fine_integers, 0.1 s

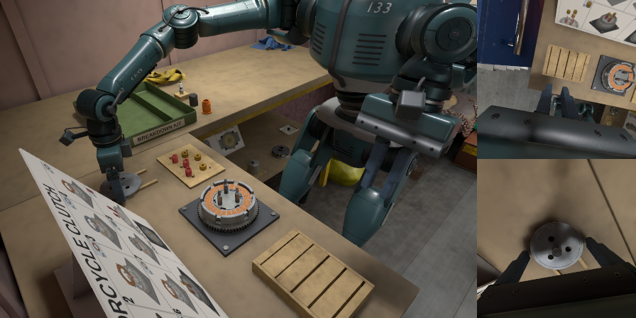R 614 -260 23, 0 -2 -100, -39 -92 2, 110. L 405 257 219, 26 0 -97, 1 -100 0, 18. Base. Camera 784 379 515, -54 -61 -58, -74 67 -1
61430,-26011,2344,30588,-6296,93,11000,40488,25733,21858,31121,106,4069,1815,0,0,0

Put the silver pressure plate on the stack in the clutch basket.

61431,-26008,2174,30589,-6275,102,11000,40485,25742,21856,31119,107,4070,1815,-9,14,1
